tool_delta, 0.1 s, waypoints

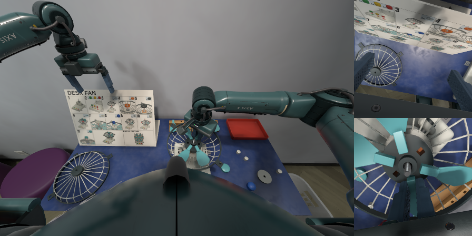R 89 425 280, 6 100 7, -78 1 62, 11. L -310 261 382, -1 100 -1, 100 1 0, 110. Base. Head 0 48. Camera 1388, 0 74 67, 100 0 0

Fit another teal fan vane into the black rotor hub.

R500500506500499500489 L500500500499501499500 B500500500 E497499
